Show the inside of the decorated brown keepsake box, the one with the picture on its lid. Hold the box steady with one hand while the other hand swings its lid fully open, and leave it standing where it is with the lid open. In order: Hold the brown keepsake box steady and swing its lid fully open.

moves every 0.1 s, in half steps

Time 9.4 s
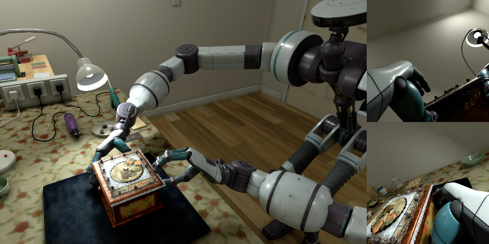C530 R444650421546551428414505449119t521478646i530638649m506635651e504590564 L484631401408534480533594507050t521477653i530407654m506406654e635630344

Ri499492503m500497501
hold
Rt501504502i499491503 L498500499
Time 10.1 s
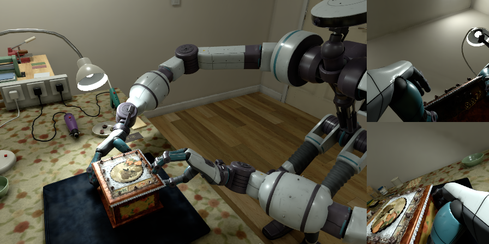C530 R444650421546551428414505449119t522478647i530637649m506635651e504591564 L483631399408534480533594507050t521477653i530407654m506406654e635629344

L494482494e494486494
L498468499e494478491
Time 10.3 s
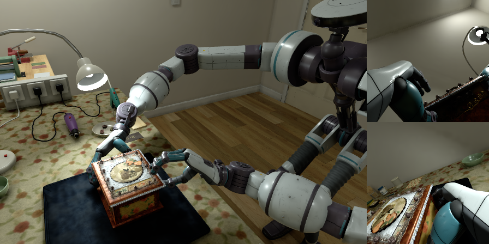C530 R444650421546551428414505449119t522478647i530637649m506635651e504591564 L482630398408534480533594507050t521477653i530407654m506406654e634628344

L497458498500498496500e492472490
Rt499505501 L489452495503496490500e485466491
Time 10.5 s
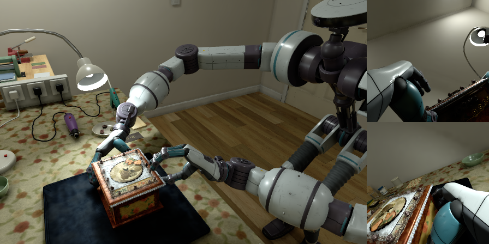C530 R444650421546551428414505449119t522478647i530637649m506635651e504591564 L482626398409535479534594508050t522478653i530407654m506406654e633626343

L475442492504494486500e470452491
L463436487504494482500e462444493
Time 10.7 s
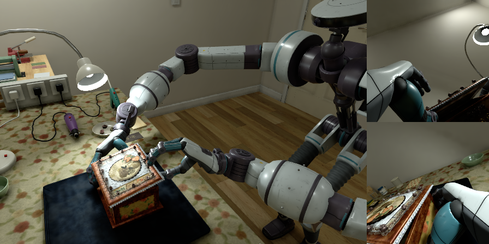C530 R444650421546551427414505449119t522478647i530637649m506635651e503591564 L480620397411540478539592510051t522478653i530407654m506406654e630621342

L453428485505492477500e450430498
L447426484506490475500t499499500e441420501
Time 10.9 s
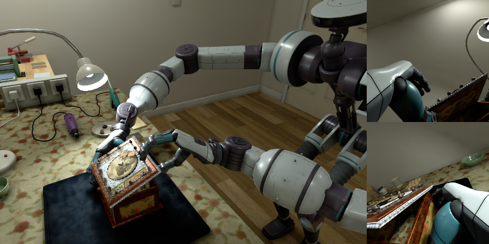C530 R444650421546551427414505449119t522478647i530637649m506635651e503591564 L475613395415547476546588513051t522478653i530407654m506406654e625614342

L439426481507490476500e438416507
L436434475508490475500e438420514
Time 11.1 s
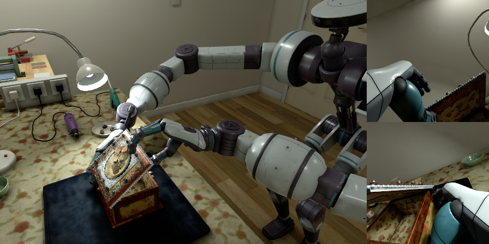C530 R444650421546551427414505449119t521478647i530637649m506635651e503591564 L469606393420555475552583517051t521478653i530407654m506406654e619605342

L436442470507490476500e443426517
L440456468508490479500t500498500e448438520
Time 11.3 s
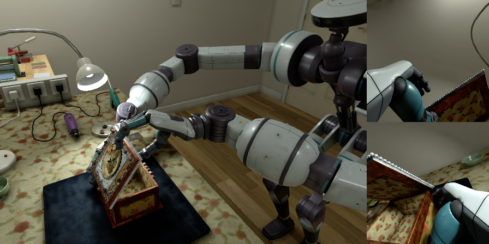C530 R444650421546551427414505449119t521478647i530637649m506635651e504591564 L462600390427563474559578521051t521478653i530407654m506406654e612597344

L444468468507490481500e454448521
L448476471505492484500e459458522
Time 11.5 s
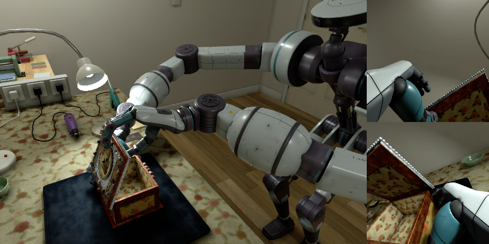C530 R444650421546551427414505449119t521478647i530637649m506635651e504591564 L456596387432569473564573525050t521477653i530407654m506406654e607592346

L455486475506494487500e467468520
L462492477506496490500t501500500e473474517
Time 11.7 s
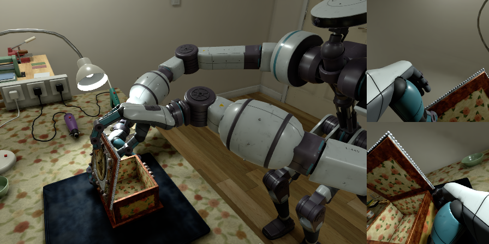C530 R444650421546551427414505449119t521478647i530637649m506635651e503591564 L451595384437573473567569528049t521477653i530407654m506406654e603588349

L469494481504496493500t500501500e476482516
L475498483501496494500
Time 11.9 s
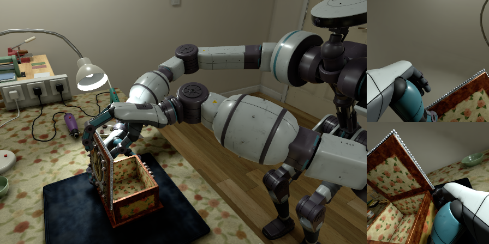C530 R444650421546551427414505449119t521478647i530637649m506635651e503591564 L448594382439575474568566530050t521477653i530407654m506406654e601586350

L479498488500498496500
L483498490502498497500
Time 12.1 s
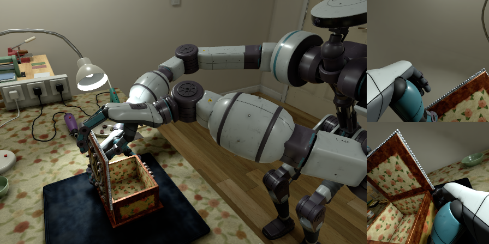C530 R444650421546551427414505449119t521478647i530637649m506635651e503591564 L446594381441576473569565531050t521477653i530407654m506406654e599585352

hold
L498500499500500500500
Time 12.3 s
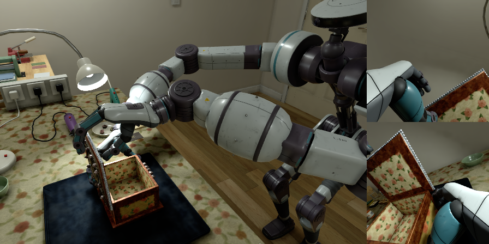C530 R444650421546551427414505449119t521478647i530637649m506635651e503591564 L445594380442577474570564532050t521477653i530407654m506406654e598584352

L500500500
hold
Rt498503501i500495502m500498501 L502500501
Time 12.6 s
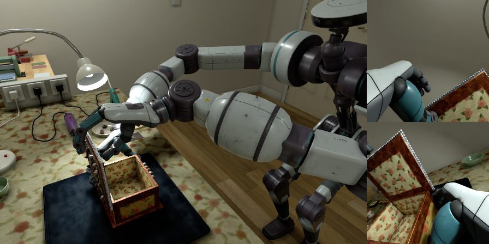C530 R444650421546551427414505449119t521478647i530637649m506635651e503591564 L445594380442577474570564532050t521477653i530407654m506406654e598584352

Rt500501500i500498500m500499500 L510496503
Rt500499500i500501500m500500499 L519490507
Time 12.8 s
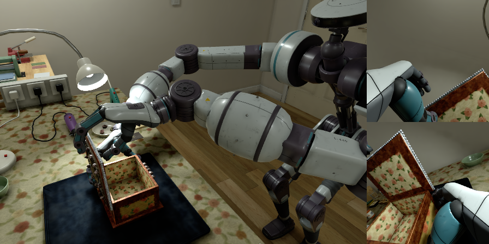C530 R444650421546551428414505449119t521478647i530638649m506635652e503591564 L446594380442577474570564532050t521477653i530407654m506406654e599585352

Rt500499499m500501499 L530486511
R499498502i500501499m500501499 L540482511e526488481
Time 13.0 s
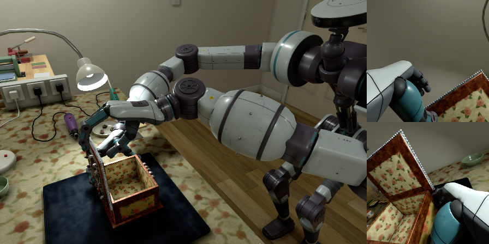C530 R444650421546551428414505449119t521477646i530640649m506636651e503591564 L449592381442577473570564532050t521477653i530407654m506406654e600584351

R494492510t499499499i500500499m500502499 L554480507e534486474
R487482525t503496498i500503497m500504498 L563478503e541488471
